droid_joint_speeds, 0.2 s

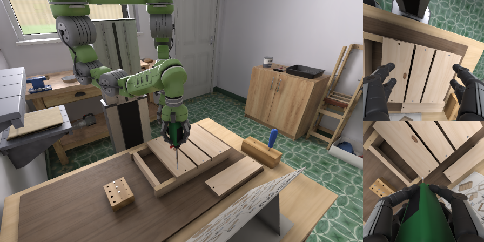R joints -22 5 67 41 58 -144 30, 531 -11 271, 2 1 -100, 64 77 2, 19, tips 20 -16 144, 18 18 146, -18 16 145, -18 -17 145. L joints -30 -59 81 88 58 -154 15, 293 112 217, -3 16 -99, -22 96 16, 119, tips 19 68 147, 18 -67 147, -18 -67 146, -18 68 146. Torso joints 841. Base. Camera 1024 -317 700, -71 48 -52, 56 83 -1

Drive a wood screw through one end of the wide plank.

[-0.28, 0.32, -0.27, -0.17, -0.24, 0.23, 0.08, 0.97, 0.000, 0.000, 0.000, 0.000, 0.000, 0.000, 0.000, 0.000, 0.000, 0.000, 0.000, 0.000, -0.01, -0.01, 0.00, 0.00, 0.00, 0.00, 0.01, 0.06, 0.000, 0.000, 0.000, 0.000, 0.000, 0.000, 0.000, 0.000, 0.000, 0.000, 0.000, 0.000, 0.000, 0.000, 0.000, 0.00]
